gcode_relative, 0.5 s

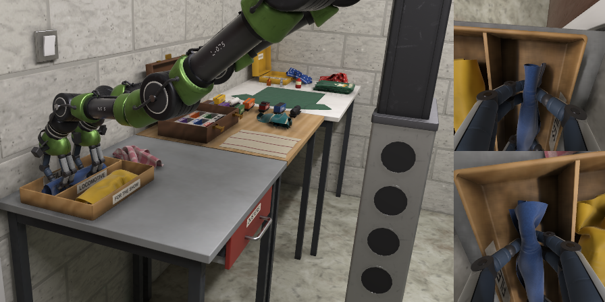R 747 -52 827, -3 0 -100, -100 2 3, 12, tips 0 -17 146, 12 12 148, -12 10 148. L 747 80 840, -3 0 -100, 100 -2 -3, 8, tips 0 14 145, 12 -11 146, -12 -12 146. Base. Camera -114 1053 1381, 33 -88 -33, -93 -37 5

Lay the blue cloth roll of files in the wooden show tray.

T1 G91 G1 X-0.6 Y0.1 Z-0.5 A-0.2 B-0.8 C-0.2 S0.0
T2 G91 G1 X0.1 Y-0.5 Z0.4 A0.3 B-0.9 C-0.1 S0.0
T2 M100 (thumb) 0.0 -3.1 -1.1
T2 M100 (index) 0.0 3.4 -0.6
T2 M100 (middle) 0.0 2.3 -1.2
